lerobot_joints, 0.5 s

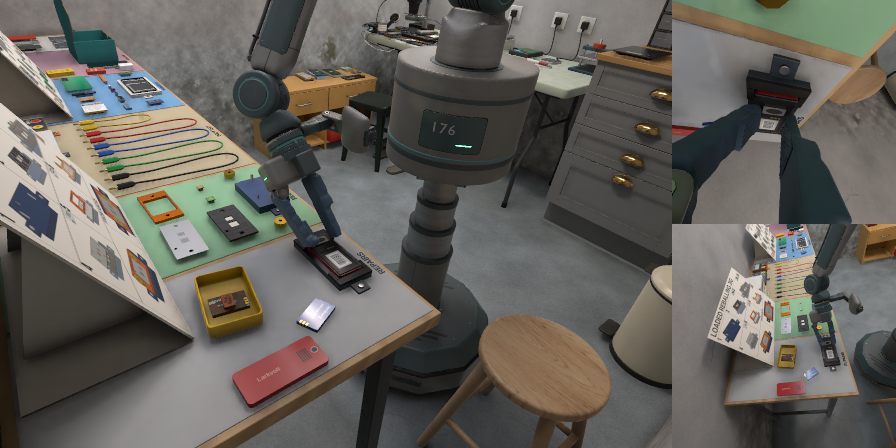R joints 33 61 93 57 50 -131, 581 -163 841, 27 59 -76, -80 57 16, 30. Torso joints 266. Base. Camera 1139 -5 1249, -80 -21 -56, -29 96 5
{"j1.pos": 32.5, "j2.pos": 61.3, "j3.pos": 93.0, "j4.pos": 57.1, "j5.pos": 49.6, "j6.pos": -131.4, "grip.pos": 33, "t1.pos": 266.3, "forward.pos": 0.0, "left.pos": 0.0, "turn_left.pos": 0.0}

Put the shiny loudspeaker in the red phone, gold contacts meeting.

{"j1.pos": 32.4, "j2.pos": 60.8, "j3.pos": 93.0, "j4.pos": 56.9, "j5.pos": 49.4, "j6.pos": -130.7, "grip.pos": 33, "t1.pos": 266.1, "forward.pos": 0.0, "left.pos": -0.1, "turn_left.pos": 0.0}
